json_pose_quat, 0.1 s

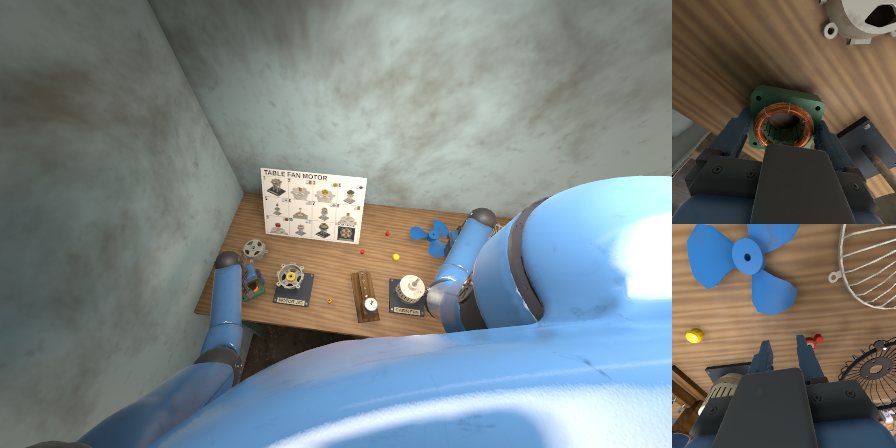R 325 -590 908, 0 0 -100, -42 -91 0, 36. L 495 179 835, 0 0 -100, 10 -99 0, 88. Base. Camera 96 -25 1757, 50 -19 -84, -35 -94 0
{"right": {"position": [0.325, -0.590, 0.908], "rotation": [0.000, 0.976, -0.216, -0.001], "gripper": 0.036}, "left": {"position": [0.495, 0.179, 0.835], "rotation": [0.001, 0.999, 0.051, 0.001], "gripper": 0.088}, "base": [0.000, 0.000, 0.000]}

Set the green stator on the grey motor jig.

{"right": {"position": [0.324, -0.589, 0.908]}, "left": {"position": [0.495, 0.178, 0.843], "gripper": 0.078}}
